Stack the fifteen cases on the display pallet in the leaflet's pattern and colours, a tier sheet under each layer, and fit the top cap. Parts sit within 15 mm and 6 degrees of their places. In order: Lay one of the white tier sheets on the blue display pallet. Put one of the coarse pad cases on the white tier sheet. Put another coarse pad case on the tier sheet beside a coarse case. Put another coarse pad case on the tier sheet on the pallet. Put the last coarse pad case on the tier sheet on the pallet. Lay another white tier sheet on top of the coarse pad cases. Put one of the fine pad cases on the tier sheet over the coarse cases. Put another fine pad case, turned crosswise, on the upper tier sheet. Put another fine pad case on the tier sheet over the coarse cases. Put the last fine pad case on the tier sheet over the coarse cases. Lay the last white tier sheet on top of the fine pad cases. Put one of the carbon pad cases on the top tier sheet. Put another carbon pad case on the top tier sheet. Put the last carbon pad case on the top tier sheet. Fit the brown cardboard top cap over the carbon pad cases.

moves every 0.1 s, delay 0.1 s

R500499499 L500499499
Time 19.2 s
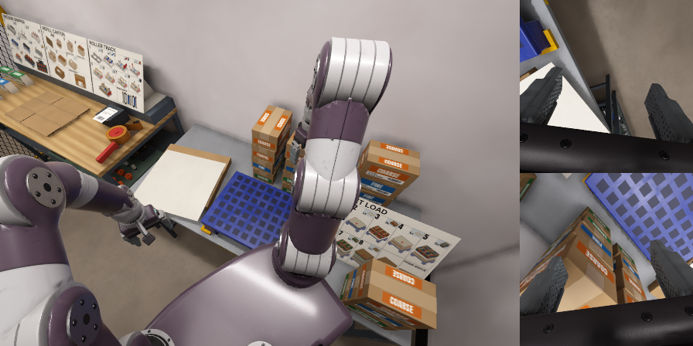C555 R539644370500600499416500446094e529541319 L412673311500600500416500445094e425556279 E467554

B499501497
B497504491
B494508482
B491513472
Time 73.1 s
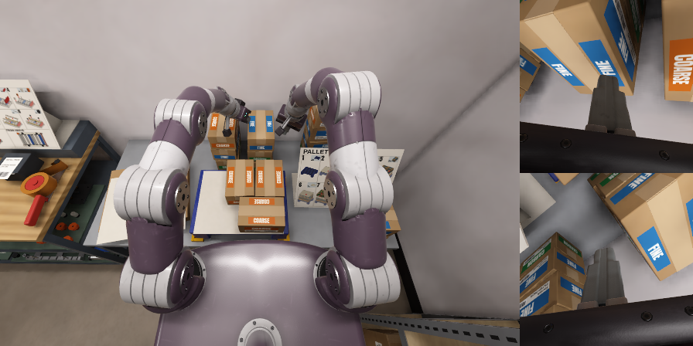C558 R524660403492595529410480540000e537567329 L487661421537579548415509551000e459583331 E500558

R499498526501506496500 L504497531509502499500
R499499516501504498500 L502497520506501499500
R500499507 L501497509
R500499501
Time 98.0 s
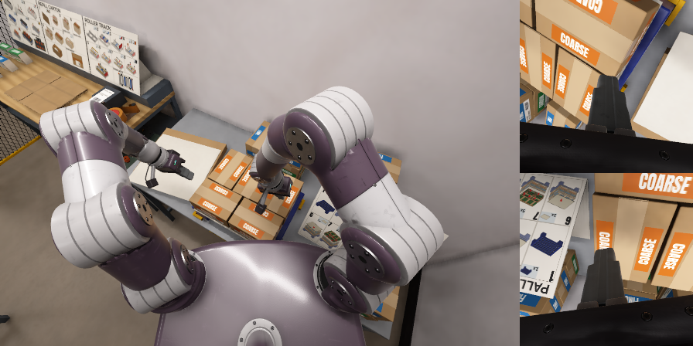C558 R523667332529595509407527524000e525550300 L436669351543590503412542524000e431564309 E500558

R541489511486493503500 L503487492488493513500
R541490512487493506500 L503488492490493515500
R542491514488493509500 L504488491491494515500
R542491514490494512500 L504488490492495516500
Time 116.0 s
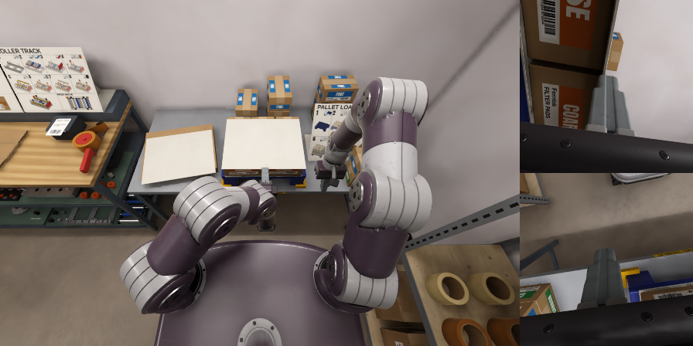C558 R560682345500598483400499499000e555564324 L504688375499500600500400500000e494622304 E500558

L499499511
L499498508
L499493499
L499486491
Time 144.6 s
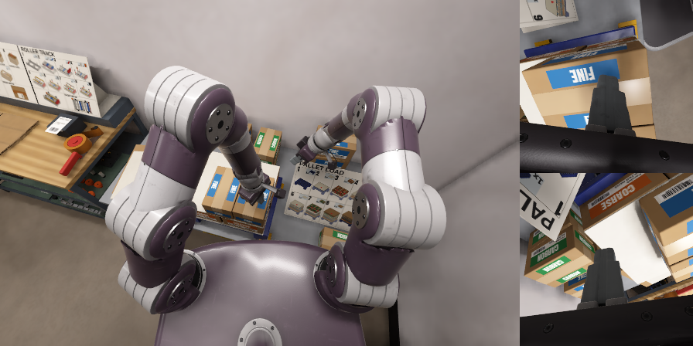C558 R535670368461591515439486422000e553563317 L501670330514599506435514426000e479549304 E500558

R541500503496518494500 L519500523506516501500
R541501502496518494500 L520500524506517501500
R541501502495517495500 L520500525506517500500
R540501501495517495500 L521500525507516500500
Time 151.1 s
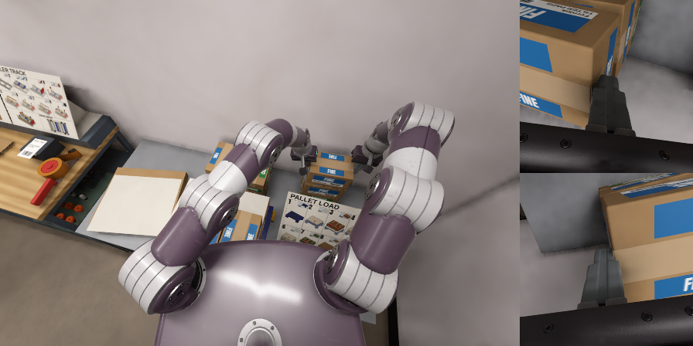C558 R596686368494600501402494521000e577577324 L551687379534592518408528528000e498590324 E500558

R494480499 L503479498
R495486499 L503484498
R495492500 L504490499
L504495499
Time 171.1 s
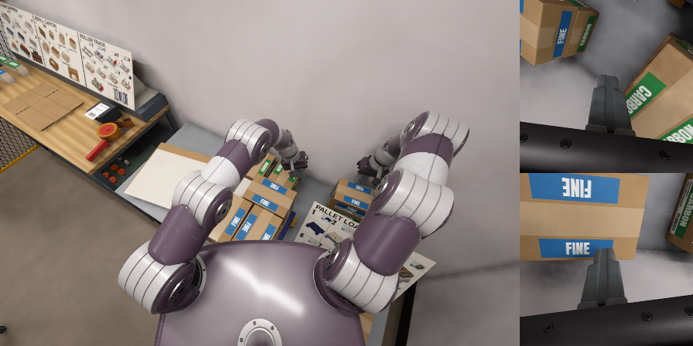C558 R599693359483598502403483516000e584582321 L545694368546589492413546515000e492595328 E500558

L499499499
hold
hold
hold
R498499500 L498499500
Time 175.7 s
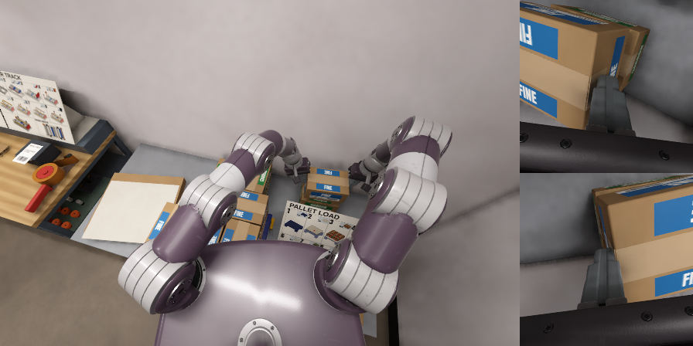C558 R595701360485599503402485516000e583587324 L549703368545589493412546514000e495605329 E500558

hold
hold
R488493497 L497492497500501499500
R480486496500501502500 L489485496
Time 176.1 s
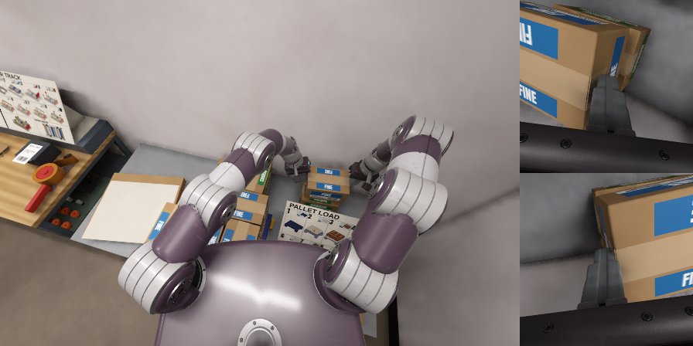C558 R594701360485599503402485516000e582586324 L549702368545589493412545514000e494603329 E500558

R470477495500501501500 L479475495500500500500
R461471494 L471468494500501500500
R455466493 L465463493500501501500
R452463492499501502500 L462462492500501501500
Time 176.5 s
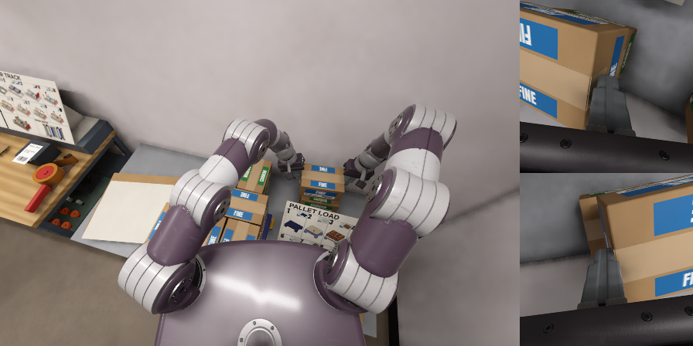C558 R583691358486599503402486517000e573573321 L537692366543590493411544515000e487587328 E500558

R452462492 L462461492500501501500
R452462492499501502500 L463461493500502502500
R452462492 L463461493500502502500
R452462493500500502500 L462461492500501501500
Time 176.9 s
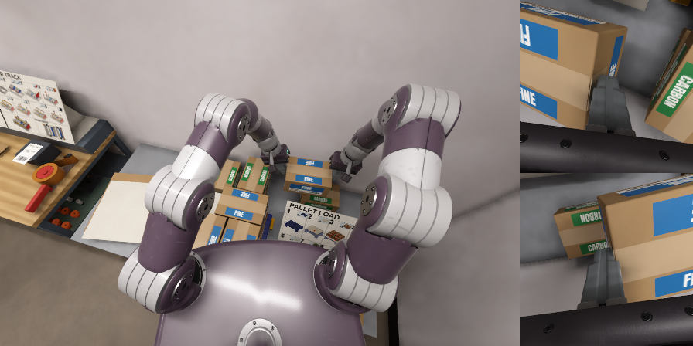C558 R565675355488599503403488519000e560558314 L520675364539592494410539517000e477569324 E500558

R451463493499500502500 L462462492499501501500
R449464492499501502500 L461464492499502501500
R446470492 L458470492500502502500
R443477492500501502500 L454478490500501502500
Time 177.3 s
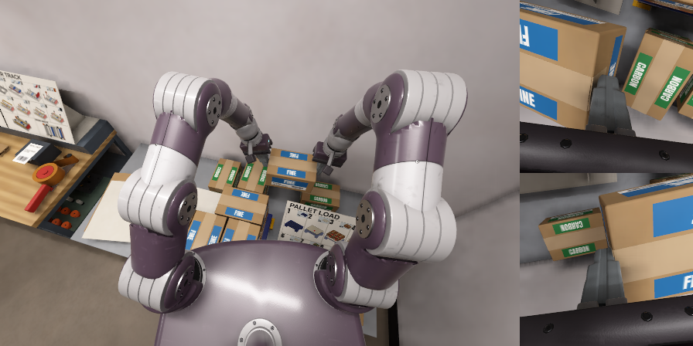C558 R546660352490599503403489520000e548548305 L501660362535593494409536519000e466556317 E500558

R441486492 L452487490500501502500
R439493491499501503500 L450494490499502502500
R438497491499501502500 L449497490499502502500
R438498492500501502500 L449498490500501502500
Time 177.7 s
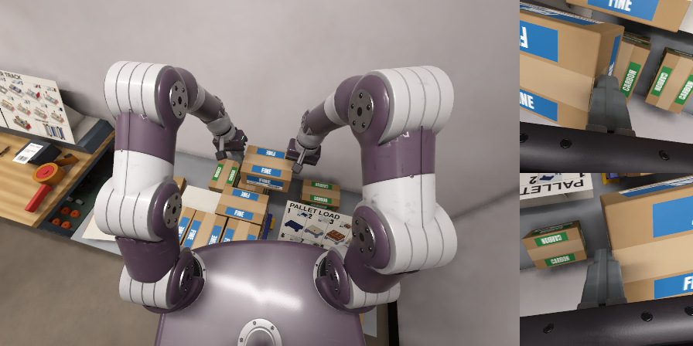C558 R524655348492600502403491522000e537546302 L478655359530595494407531521000e455551313 E500558

R438498491 L450499489500501502500
R438497491500501503500 L450499489500501502500
R438498491500501502500 L450500488500501502500
R438498492 L450499489500501502500
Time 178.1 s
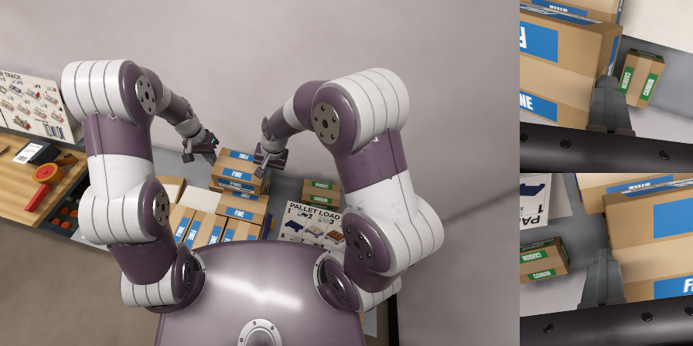C558 R500656344494600502403493524000e525548301 L454655355525597495406526522000e445549310 E500558

R438497492501501503500 L450499489500501502500
R439497492501501503500 L452499489499501502500
R444497493501501503500 L457500490499501502500
R450498494501500503500 L463500490499501502500
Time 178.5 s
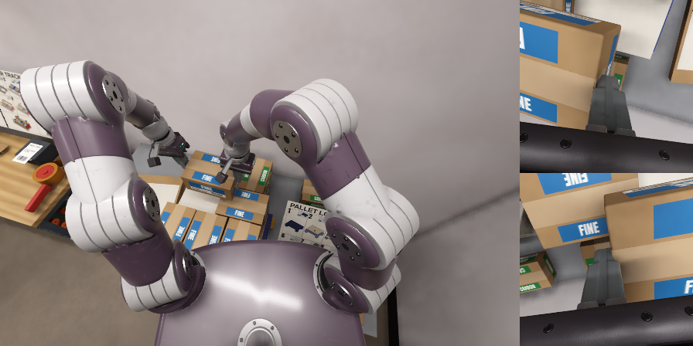C558 R477656340496600501403495525000e512553300 L431655352520598496405521524000e435550308 E500558

R455499495501500503500 L467501491499501501500
R459502495 L471504491499501501500
R465511496501500503500 L478514492
R473521498 L486524493
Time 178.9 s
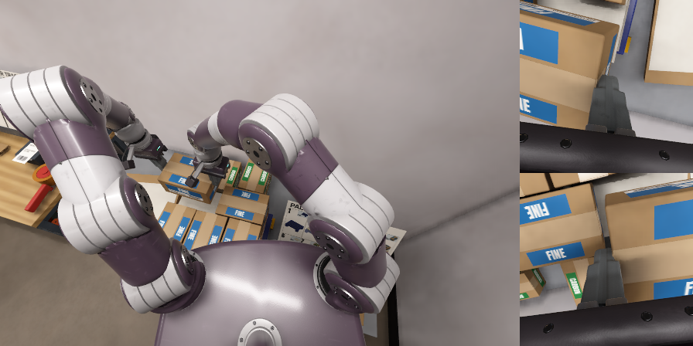C558 R460658337496600501404496526000e503559301 L415656350516599497405516526000e428552308 E500558

R483529500 L495532494499500499500
R491533501 L503536495
R495534501502500503500 L507537495
R495532501 L507535494
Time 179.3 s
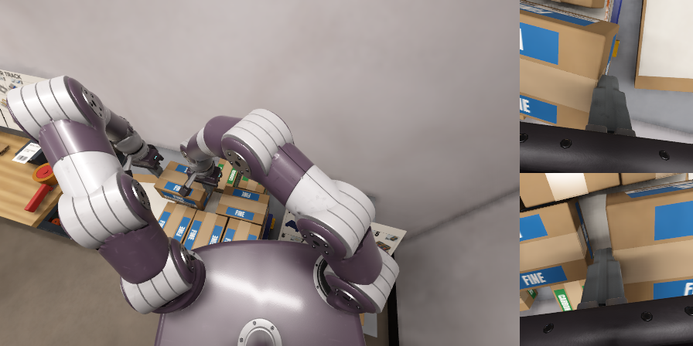C558 R456672336496600500404496526000e498569304 L410670350515599497405515526000e423561314 E500558

R495525500 L507529494
R494517501 L506521494
R495508501 L506511494
hold
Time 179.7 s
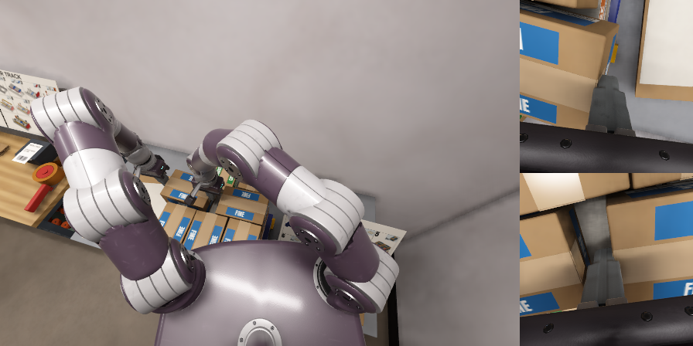C558 R456683335496600500404496526000e495575306 L410682349515599497405515526000e421567317 E500558

hold
hold
hold
R495498503502498502500 L506501493499498498500
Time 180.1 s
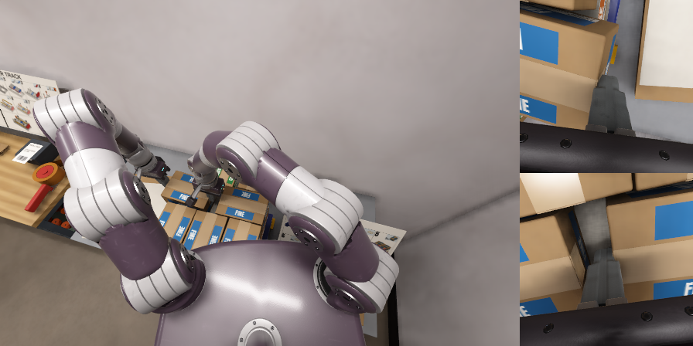C558 R456683335496600500404496526000e495575306 L410682349515599498405515526000e421567317 E500558

R496500503503496502500 L506503490499496498500
R496501503 L507504491
R496501502 L507505493
R498500502 L504503495
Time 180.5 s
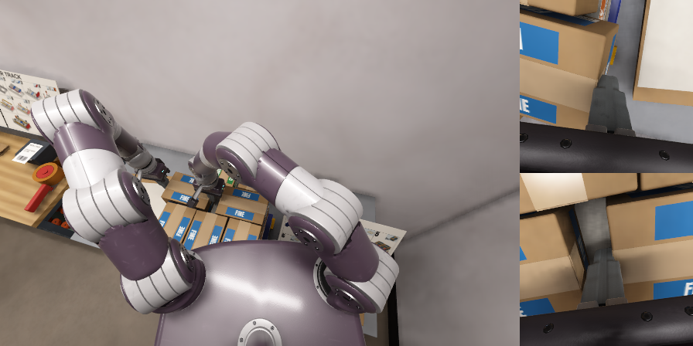C558 R456685336495600502403495523000e495575306 L410683348515599499404515523000e421567317 E500558

R500499501 L502501497498500497500
R503499501 L500500498
R504497500 L498499499
R504490499 L498500499
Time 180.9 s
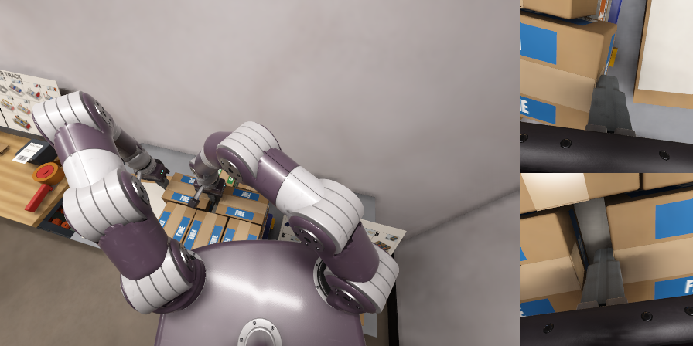C558 R457685336494600502403494523000e496574306 L409684348517599498404517523000e419569317 E500558

R502483498 L500502498
R501477499 L501503498
R501475499 L502503499
R506481498e503493497 L506502498e500499504
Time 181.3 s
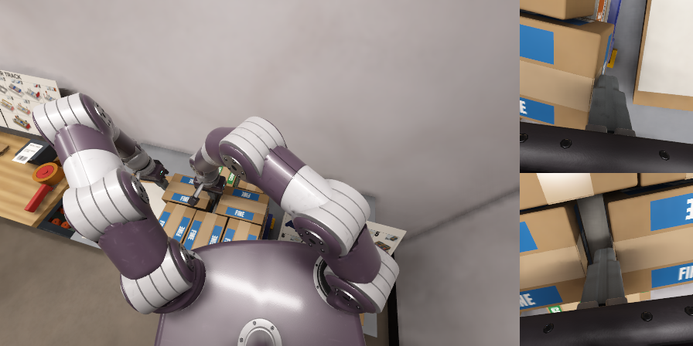C558 R457677336494600503403493523000e498568304 L409685348518598497404518523000e418570318 E500558

R511488496 L510500496
R513491496 L513499496
R513491496 L514499495
R513491496 L513498495
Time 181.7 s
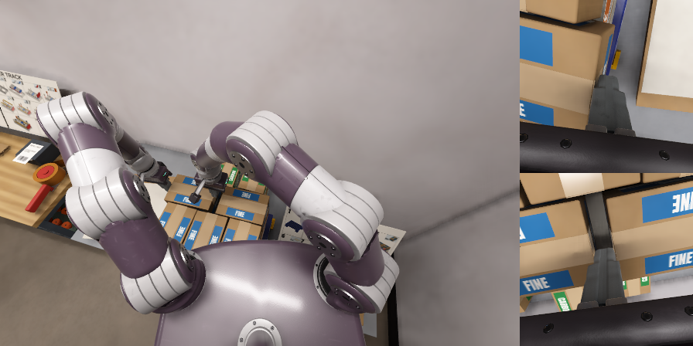C558 R461672335493600503403493523000e502564302 L413686347517598497404517523000e421569319 E500558

R511492496 L511498496
R507495497 L505498499
L499496500
L497489500
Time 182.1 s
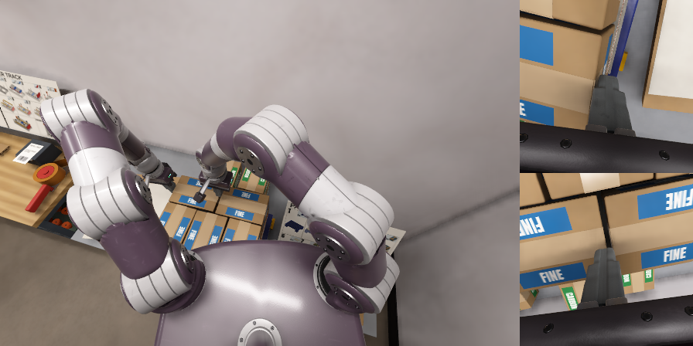C558 R465670334494600503403493523000e504562301 L416686346517598497404517523000e421568319 E500558

R501500499 L499481499
L501471499
R503500498 L501466499
L500471499
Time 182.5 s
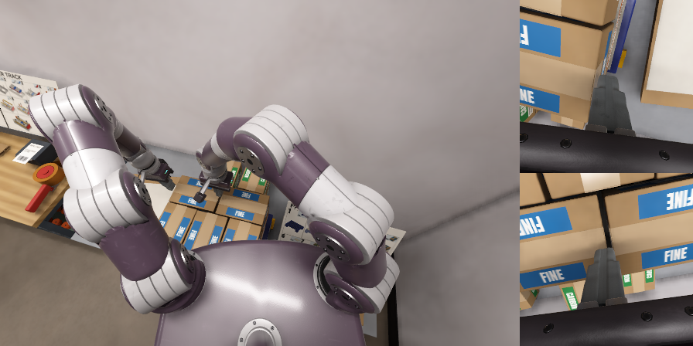C558 R465670334494600503403493523000e504562301 L415677346517598498404517523000e424560314 E500558

R502499499 L500480499500500500500
L500489499
hold
hold
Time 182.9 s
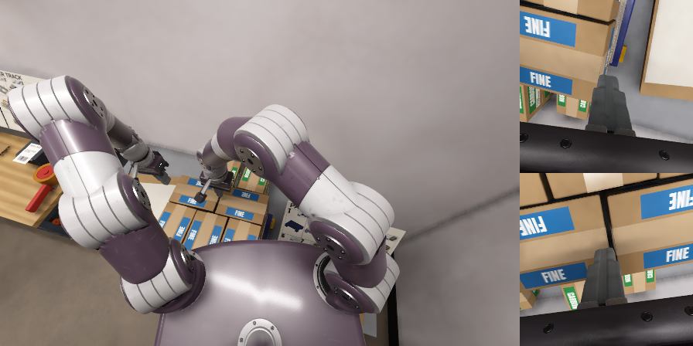C558 R465670334494600503403493523000e504562301 L415670346517598498404517523000e425557312 E500558

hold
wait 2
R502499498 L502499499
R503500498 L504499499
hold
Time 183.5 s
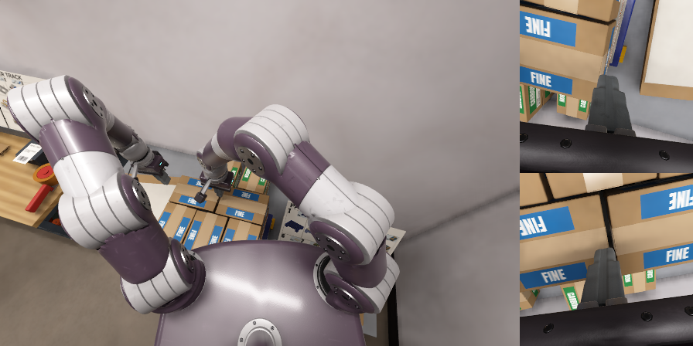C558 R465670334494600503403493523000e504562301 L415670346517598498404517523000e425557312 E500558

R502499499
hold
hold
hold
B497503498
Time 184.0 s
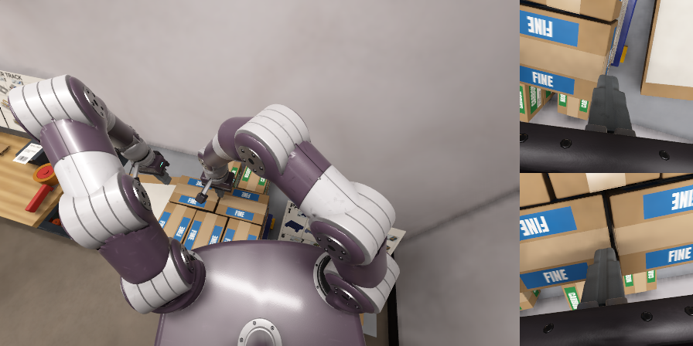C558 R466670334494600503403493523000e504562301 L415670346517598498404517523000e425557312 E500558

B493507496
B487512493
B482516491
B478521489
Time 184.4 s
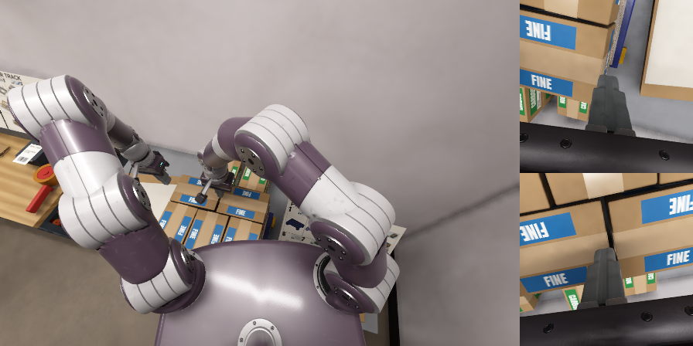C558 R465670333494600503403493523000e503562299 L415670345517598497404517523000e424557309 E500558

B474526486
B469530483
B465533482
B462537480
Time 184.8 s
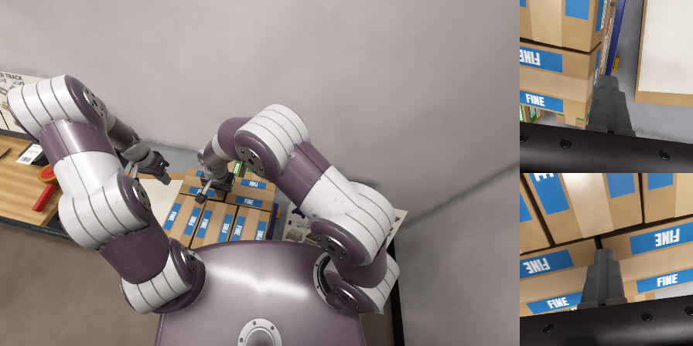C558 R465670333494600503403493523000e502562298 L415670345517598498404517523000e423557309 E500558

B459540478
B456543476
B454546475
B452548474
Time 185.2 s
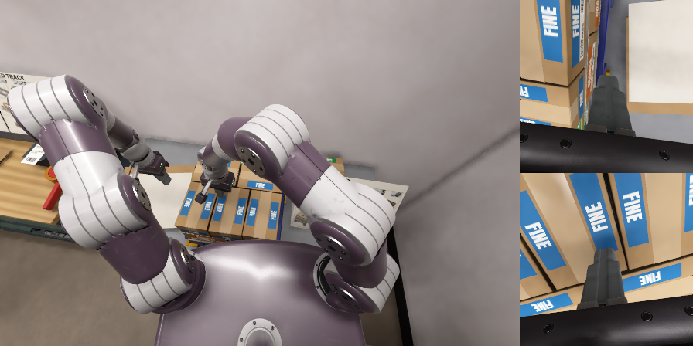C558 R465670333494600503403493523000e502562298 L415669346517598498404517523000e423557309 E500558

B450549473
B449550473
B448551473
B448551472
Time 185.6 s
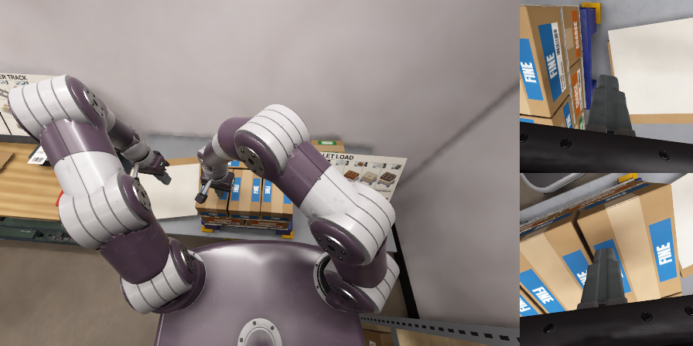C558 R466670334494600503403493523000e502562298 L415670346517598498404517523000e423557309 E500558

B449550472
B450550473
B450549474
B452547474
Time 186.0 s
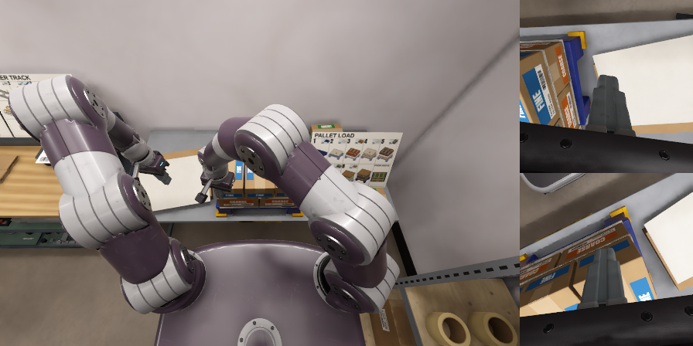C558 R466670334494600503403493523000e502562299 L415670346517598498404517523000e423557310 E500558

B455544475
B457542477
B460539479
B463535481
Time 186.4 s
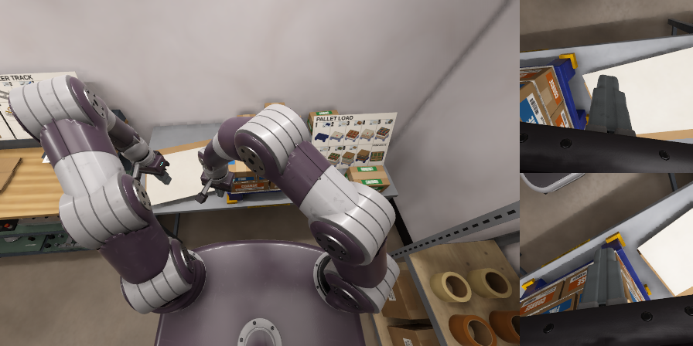C558 R466670334494600503403493523000e503562300 L416670346517598498404517523000e424557311 E500558

B467532482
B471528484
B475524487
B480519490
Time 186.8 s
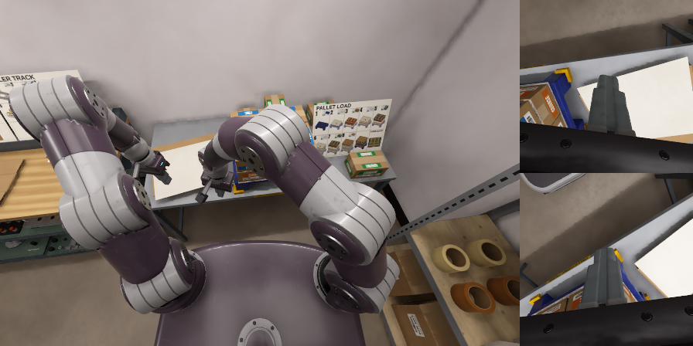C558 R466670334494600503403493523000e504562301 L416670346517598498404517523000e425557311 E500558

B485515492
B489510494
B494505497
hold
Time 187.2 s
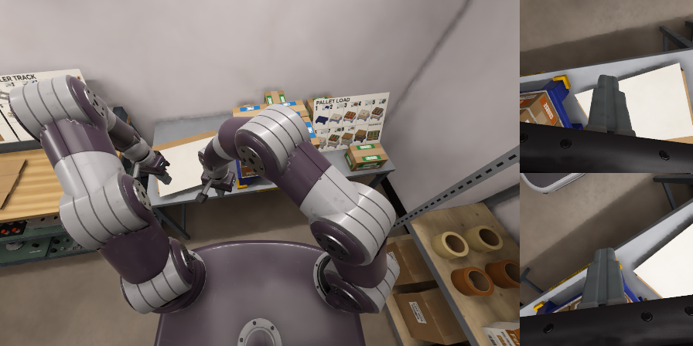C558 R466670334494600503403493523000e505562302 L416670346517598498404518523000e426557312 E500558

hold
hold
hold
hold
